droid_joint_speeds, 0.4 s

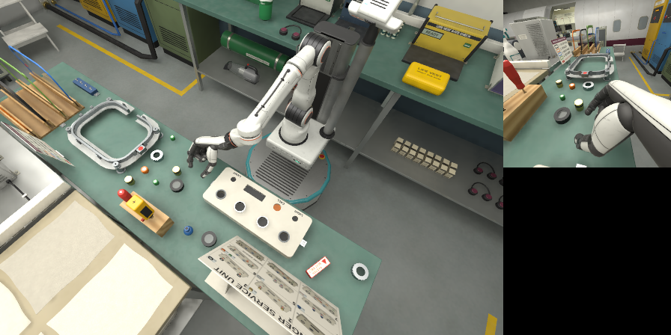R joints 3 -5 117 -72 54 125, 632 -170 54, 64 -5 -77, -7 -100 0, 31, tips 22 30 177, 22 103 178, 9 62 106, -14 57 94, -30 56 84. Torso joints 272. Base. Camera 902 294 926, -41 -28 -87, -58 81 1

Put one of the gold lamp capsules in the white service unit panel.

[0.38, 0.12, -0.36, 0.53, -0.16, -0.90, 0.77, 0.000, 0.000, 0.000, 0.000, 0.000, 0.000, 0.000, 0.000, 0.000, 0.000, 0.000, 0.000, 0.000, 0.000, 0.000, 0.000, 0.000, 0.000, 0.000]
